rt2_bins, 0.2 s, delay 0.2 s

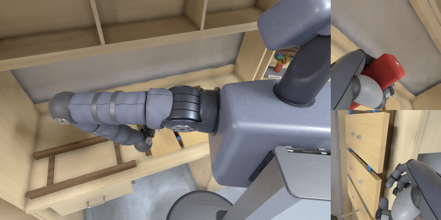R 241 11 854, 32 94 12, 72 -16 -68, 10, tips 18 29 106, 18 65 108, 6 43 74, -10 40 66, -22 39 59. L 349 295 1011, 70 -72 -1, -72 -70 -2, 0, tips 21 -41 119, 22 -58 123, 4 -54 121, -12 -57 121, -27 -72 109. Base. Camera -271 243 1624, 69 5 -72, 8 -100 1

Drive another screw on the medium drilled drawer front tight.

0 128 128 128 128 128 128 228 128 128 128 128 128 128 128 128 128 128 128 128 128 128 128 128 128 127 128 128 128 254 128 128 128 128 128 128 128 128 128 128 129 128 128 128 128 128 128 128
